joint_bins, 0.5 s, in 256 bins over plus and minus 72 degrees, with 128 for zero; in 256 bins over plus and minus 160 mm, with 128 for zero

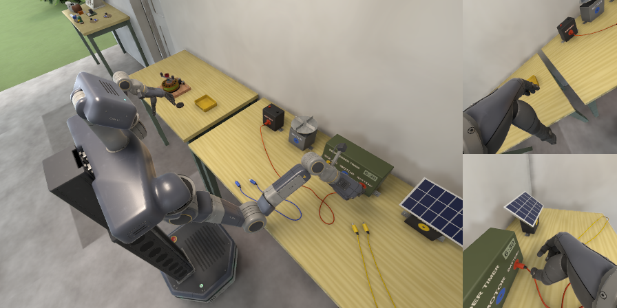R joints 26 48 -14 70 -20 -78 89, 654 -474 120, 60 -3 -80, -4 -100 0, 15, tips 15 26 125, 16 69 126, 6 43 74, -10 40 66, -21 39 59. L joints -76 -66 140 125 89 -107 8, 287 393 230, 0 0 -100, -100 0 0, 96, tips 15 12 123, 21 -106 124, 4 -106 125, -13 -107 122, -28 -104 102. Torso joints 570. Base. Camera 73 -593 925, 31 56 -77, 78 -61 -12

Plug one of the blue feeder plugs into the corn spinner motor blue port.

148 130 108 140 164 130 104 40 128 128 128 128 128 128 128 128 128 128 128 128 128 128 128 128 128 128 128 128 128 128 255 128 128 128 128 128 128 128 128 128 128 128 128 128 128 128 128 128 128 128
